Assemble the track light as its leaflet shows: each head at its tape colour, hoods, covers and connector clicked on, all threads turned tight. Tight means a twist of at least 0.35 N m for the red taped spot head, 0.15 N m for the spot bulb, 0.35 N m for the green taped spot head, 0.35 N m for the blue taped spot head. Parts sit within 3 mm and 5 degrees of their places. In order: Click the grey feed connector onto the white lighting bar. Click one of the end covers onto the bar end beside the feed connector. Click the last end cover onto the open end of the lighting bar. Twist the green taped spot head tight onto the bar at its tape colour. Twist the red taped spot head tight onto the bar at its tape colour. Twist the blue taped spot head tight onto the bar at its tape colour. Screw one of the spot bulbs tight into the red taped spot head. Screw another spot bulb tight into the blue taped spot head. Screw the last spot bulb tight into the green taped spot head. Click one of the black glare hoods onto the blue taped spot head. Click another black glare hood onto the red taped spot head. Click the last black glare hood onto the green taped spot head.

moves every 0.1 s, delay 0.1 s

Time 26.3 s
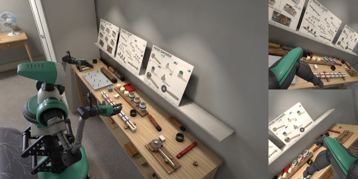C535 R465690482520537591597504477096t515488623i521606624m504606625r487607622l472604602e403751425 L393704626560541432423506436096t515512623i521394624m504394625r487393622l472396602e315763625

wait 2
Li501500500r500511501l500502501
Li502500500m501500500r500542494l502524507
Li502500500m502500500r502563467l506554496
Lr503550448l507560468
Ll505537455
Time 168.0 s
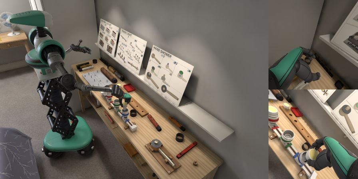C535 R483726524500600500561500579035t515523624i524571625m505573625r490543556l478542551e390673519 L373722756575564516520500402052t515487624i524419625m506420625r490459566l479461560e276716676

R503503502
R502504501
R500504501
R500504500
R500505500
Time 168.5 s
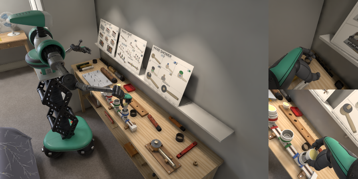C535 R484728525500600500561500579035t515523624i524571625m505573625r490543556l478542551e391674521 L373722756575564516520500402052t515487624i524419625m506420625r490459566l479461560e276716676

R500505500
R500505500
R500505500
R499505500
R500505501
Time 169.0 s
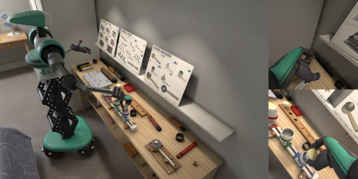C535 R484731525500600500561500579035t515523624i524571625m505573625r490543556l478542551e391675521 L373722756575564516520500402052t515487624i524419625m506420625r490459566l479461560e276716676

R500505501
R500504500
R500504500
R500504500
R500505500
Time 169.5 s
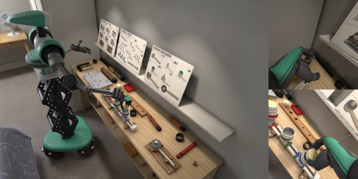C535 R484734525500600500561500579035t515523624i524571625m505573625r490543556l478542551e392676522 L373722756575564516520500402052t515487624i524419625m506420625r490459566l479461560e276716676

R500505500
R500505500
R500499500500500500500
R500499501
R501500501500500500500
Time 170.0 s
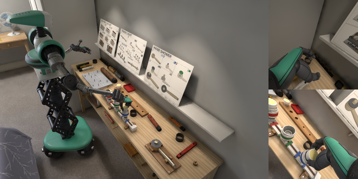C535 R484735525500600500562500579034t514522624i524570625m504573625r490543556l478542551e392676523 L373722756575564516520500402052t515487624i524419625m506420625r490459566l479461560e276716676

R500499501
hold
hold
R501500501500502500500
R501499501500513500500m502479492
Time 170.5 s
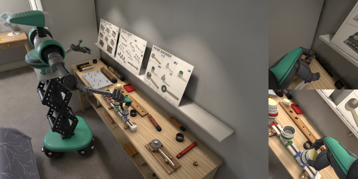C535 R484735525500600500562500579035t514522624i524570625m504573625r490543556l478542551e391677523 L373722756575564516520500402052t515487624i524419625m506420625r490459566l479461560e276716676

R500499501500526500500
R500499500500536500500
R501499501500542499500t505539484i496482494m500480493e471511488
R501499501499545499500t506538486i496482495m499480494e476523501
R501498500500546500500t506537486i496483495m499481494
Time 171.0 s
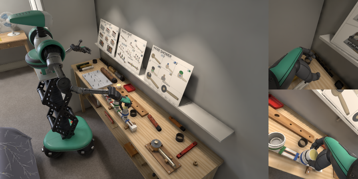C535 R484736526500600500595500532035t512522624i525570625m508574625r490543556l478542551e377683517 L373722756575564516520500402052t515487624i524419625m506420625r490459566l479461560e276716676

R502498500500547500500
R502498501500548500500t506536487
R502498501500548500500t506538486
R502498500500548500500
R501498501499548500500
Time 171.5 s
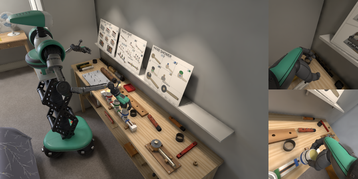C535 R485736525500600501585500447035t513522624i524570625m507574625r490543556l478542551e380690525 L373722756575564516520500402052t515487624i524419625m506420625r490459566l479461560e276716676

R501498501499548501500t506537486
R502498501500548501500
R501497501500548501500t507538485i496481494m499480493
R501497501500542500500t508540484m499479492
R501497502500534500500
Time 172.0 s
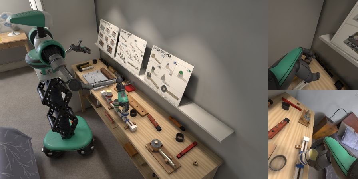C535 R485736524501600500512500401035t514522624i523571625m507574625r490543556l478542551e397691544 L373722756575564516520500402052t515487624i524419625m506420625r490459566l479461560e276716676

R500496502500521501500t508541483i497480494m499478492
R500496503500509501500
hold
R500496503501500500500
hold
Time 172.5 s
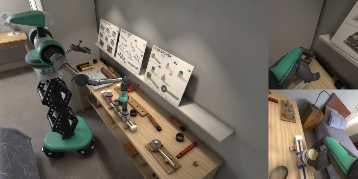C535 R485736524500600499486499401035t516523624i522572625m506574625r490543556l478542551e402688549 L373721755575564516520500402052t515487624i524419625m506420625r490459566l479461560e276716676

R500499501500500500500
hold
hold
hold
R500500500500500500500t504540483i498478493
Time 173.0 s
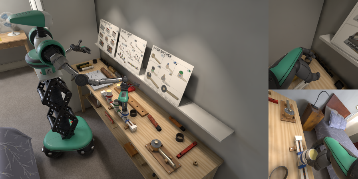C535 R485737524501600498486499401035t516523624i522572625m506573625r490543556l478542551e402688549 L373722756575564516520500402052t515487624i524419625m506420625r490459566l479461560e276716676

hold
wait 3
R500500500500500500500
hold
hold
hold
